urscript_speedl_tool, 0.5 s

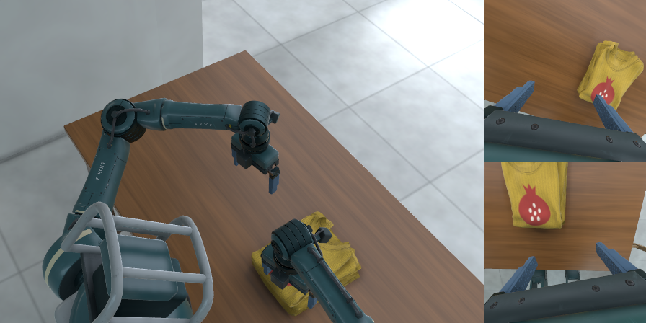R 143 1101 553, 9 99 6, 75 -3 -66, 109. L 72 1090 843, 6 100 5, 70 -1 -71, 110. Base. Camera 2132, 3 78 63, 100 -4 0

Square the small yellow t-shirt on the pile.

halt
